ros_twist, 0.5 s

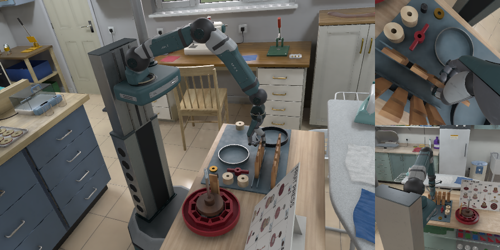R 607 151 896, 60 9 -80, -79 -12 -60, 0, tips 18 52 119, 22 65 94, 4 70 99. Base. Camera 1039 -834 1699, -57 63 -53, 79 59 -14

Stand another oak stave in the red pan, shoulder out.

twist: {linear: {x: 0.000, y: -0.002, z: 0.016}, angular: {x: 0.00, y: 0.00, z: 0.00}}
gripper: {position: 0.000}
thumb: {thumb_x: -0.002, thumb_y: 0.006, thumb_z: -0.005}
index: {index_x: 0.000, index_y: 0.000, index_z: 0.000}
middle: {middle_x: 0.000, middle_y: 0.000, middle_z: 0.000}
cmd_vel: {linear: {x: 0.000, y: 0.000}, angular: {z: 0.000}}
